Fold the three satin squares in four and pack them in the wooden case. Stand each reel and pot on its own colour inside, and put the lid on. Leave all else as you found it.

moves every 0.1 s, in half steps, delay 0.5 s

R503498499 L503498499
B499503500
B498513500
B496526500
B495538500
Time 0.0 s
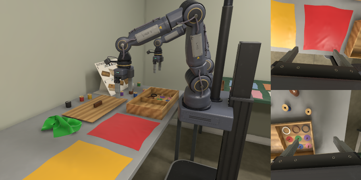C517 R546576628500600500544500590110e613480609 L487570461500600500544500590110e558478456

R499498493 B493548500
B491557501
B490564501
B490567500
B490566500
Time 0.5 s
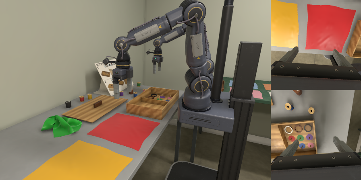C517 R545576622500600500544500590110e612480604 L485569455500600500544500590110e557478451

B490564500
B491558501
B493551501
B495540500
B496528500
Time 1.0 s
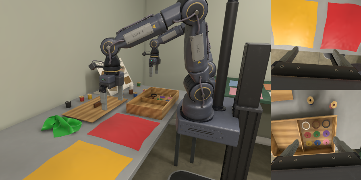C517 R535576591500600500544500590110e603480576 L476570424500600500544500590110e548478423

B497515500
hold
hold
hold
hold
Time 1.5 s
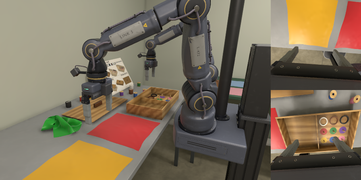C517 R526576565500600500544500590110e594480549 L467570399500600500544500590110e539478396

hold
hold
hold
R499500478500500500460 L501502522500500500460
R495500449500500500460 L498506548500500500460
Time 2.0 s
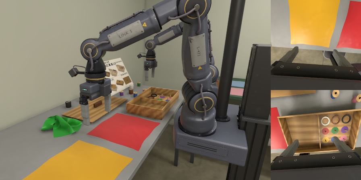C517 R526576564500600500544500590110e593480545 L467570397500600500544500590110e538478392

R489502418500500500460 L496512577500500500460
R486504399 L496516595
R486506390500500500460 L496518601500500500460
R487508389500500500463 L494520605502500501460
R487510393 L494520600502500501472
R486512399 L495520594
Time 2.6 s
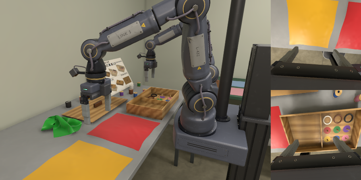C517 R525576559500600500544500590110e593480544 L467570401500600500544500590110e537479392

R488514405 L496520591
R488514405 L496522591
R489516407 L495524588
R490518412 L495524583
R491520419 L496524577
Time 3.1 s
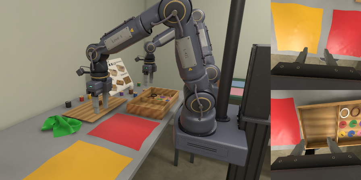C517 R521578532500600501544499590070e588479539 L465576427500600500543500590045e528481397

R490520421 L497526575
R491520428 L497526569
R493522429 L497528569
R494522436 L497528565
R495524438 L497528560
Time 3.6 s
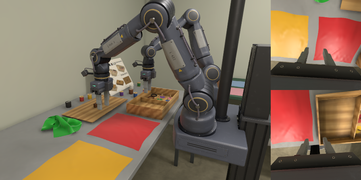C517 R518582508501600501544499590044e578479532 L463582449501600500543500590045e516485407

R495526443 L497528556
R497526448 L497528551499502502500
R497526454 L496528547
R497526459 L497530545
R499526464 L497530536
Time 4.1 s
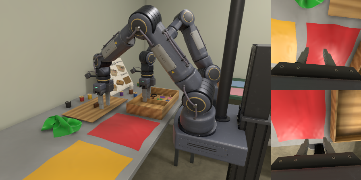C517 R515588489501600501544499590044e567482523 L461589468501600500543500590045e507490418

R499526469499500502500 L499530532
R501528474 L498530528
R503530479 L499532526
R502532481 L498532523
R501534483 L499534522
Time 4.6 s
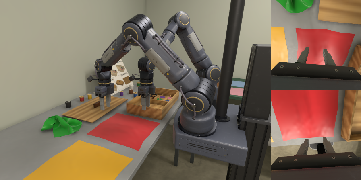C517 R514595476501600501544499590044e559485514 L460597481500600499544500590045e502496429

R502538486 L498536519
R502542486 L498538519
R504546486 L499538517
R503548488 L500540515e483532514
R501548492 L501542512
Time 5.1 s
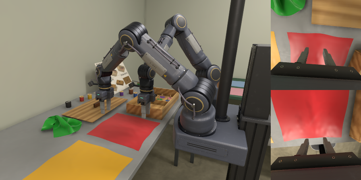C517 R514603469500600500544500590044e553489507 L459606488500600500544500590045e498502436

R501546494 L500540509
R502540496e475526491 L500532504
R503530497 L501524503
R503514499 L502512501
hold
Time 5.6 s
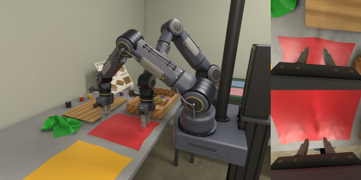C517 R514615466500600500544500590044e547494501 L458616492500600500544500590045e494509441

hold
hold
hold
hold
R504498502 L502496501
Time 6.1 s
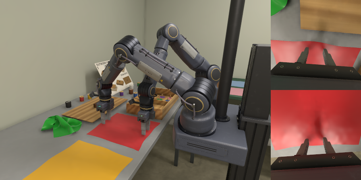C517 R514624465500600500544500590044e542500498 L458624494500600500544500590045e492514444

hold
L504496500
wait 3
R503500499 L502500501
R503502499 L502502501
R503504499 L502504501
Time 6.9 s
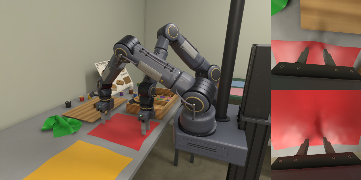C517 R514623465500600500544500590044e543500498 L458623494500600500544500590045e492514444

R502504501 L500506500
R502504501 L500506500
R502504501 L503506499
R502504501 L503504499
R502504501 L503504499
R502506501 L502504501
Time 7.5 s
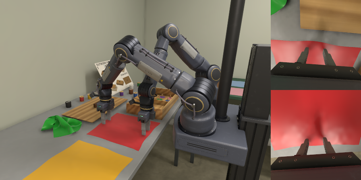C517 R514624465500600500544500590044e542500498 L458624494500600500544500590045e492514444

L502506501
hold
hold
R502506501500500500493 L502506501500500500493
R502504501
